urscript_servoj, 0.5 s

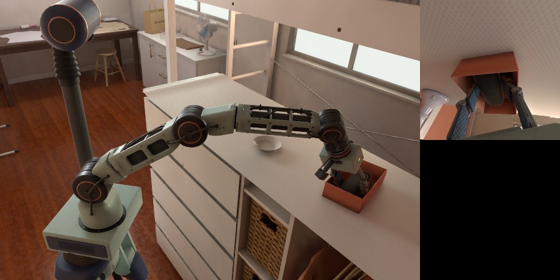R joints -7 50 -5 41 22 63 118, 795 139 38, 43 30 -85, -82 52 -23, 59. Torso joints 435. Camera 506 -723 672, -15 84 -52, 98 18 2
servoj([-0.1174, 0.8710, -0.0894, 0.7155, 0.3851, 1.0955, 2.0513])
rq_move(146)
set_torso([0.435])

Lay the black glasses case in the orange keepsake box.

servoj([-0.1205, 0.8811, -0.0937, 0.6991, 0.3787, 1.1044, 2.0568])
rq_move(119)
